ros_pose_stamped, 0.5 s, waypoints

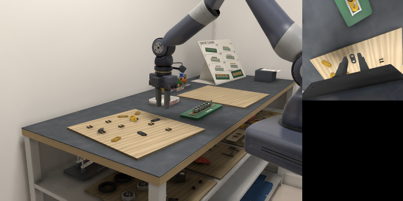R 534 185 69, 1 0 -100, -99 -14 -1, 32. Base. Camera -371 875 381, 79 -56 -25, -57 -82 1
pose: {position: {x: 0.5335, y: 0.1854, z: 0.0686}, orientation: {x: -0.755, y: 0.656, z: -0.003, w: 0.003}}
gripper: {position: 0.0319}
base: {forward: 0.0000, left: 0.0000, turn_left: 0.000}

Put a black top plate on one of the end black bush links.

pose: {position: {x: 0.5372, y: 0.2140, z: 0.0506}, orientation: {x: -0.747, y: 0.665, z: -0.003, w: 0.002}}
base: {forward: -0.0001, left: 0.0001, turn_left: 0.000}
